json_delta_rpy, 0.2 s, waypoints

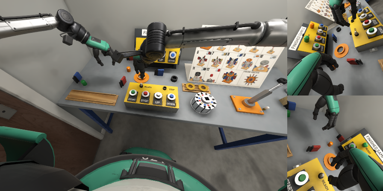R 459 82 151, 3 -1 -100, 87 49 2, 24, tips 15 27 125, 24 66 125, 6 66 126, -10 40 66, -21 39 59. L 539 283 134, -1 1 -100, -37 93 1, 46, tips 15 -16 124, 24 -77 126, 6 -77 126, -10 -40 66, -21 -39 60. Base. Head 9 49. Camera 121 12 465, 56 10 -82, 15 -99 -2

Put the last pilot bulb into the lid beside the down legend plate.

{"right": {"position": {"x": 0.0, "y": 0.1, "z": -0.1}, "grip": 0.24, "thumb": {"thumb_x": 0.1, "thumb_y": -0.5, "thumb_z": 0.0}, "index": {"index_x": 0.0, "index_y": -0.1, "index_z": 0.1}, "middle": {"middle_x": 0.0, "middle_y": 0.1, "middle_z": 0.0}, "ring": {"ring_x": -0.1, "ring_y": 0.2, "ring_z": -0.4}, "little": {"little_x": -0.2, "little_y": 0.1, "little_z": -0.1}}, "left": {"position": {"x": -0.2, "y": 0.1, "z": -0.1}, "thumb": {"thumb_x": 0.6, "thumb_y": 0.1, "thumb_z": -0.1}, "index": {"index_x": 0.0, "index_y": -0.4, "index_z": 0.0}, "middle": {"middle_x": 0.0, "middle_y": 0.6, "middle_z": 0.0}, "ring": {"ring_x": 0.0, "ring_y": 0.0, "ring_z": 0.1}, "little": {"little_x": 0.8, "little_y": -0.1, "little_z": -0.1}}, "base": {"forward": 0.0, "left": 0.0, "turn_left": -1.8}, "head": {"pan": -0.1, "tilt": -0.1}}
